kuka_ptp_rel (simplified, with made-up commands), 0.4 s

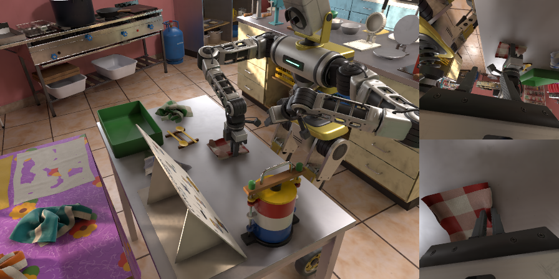R joints 89 8 -109 96 87 -74 94, 374 13 17, 0 -5 -100, 10 99 -5, 12. L joints 74 77 -67 129 127 -69 -54, 299 154 208, -13 -69 -71, 98 -18 0, 51. Torso joints 428. Base. Camera 904 879 757, -36 -75 -56, -89 46 -4

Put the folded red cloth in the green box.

R: PTP_REL {A1 -0.21, A2 0.76, A3 -0.35, A4 0.75, A5 -0.56, A6 0.35, A7 0.12}
R: GRIP(4.5)
